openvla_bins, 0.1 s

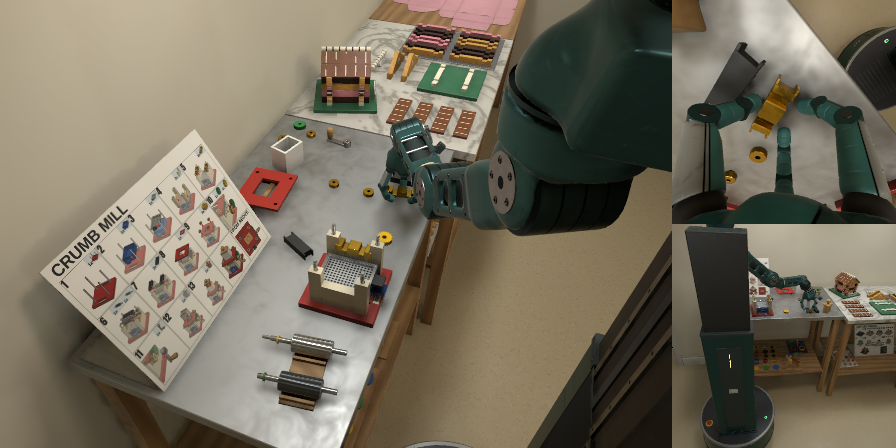R 167 -76 1273, 2 70 72, -16 71 -68, 46, tips 0 -38 152, 23 13 152, -25 14 152. Base. Camera 1700, 0 -72 -69

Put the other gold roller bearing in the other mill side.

128 128 128 128 128 128 70 128 128 128 127 127 128 129 128 128 128 128 128
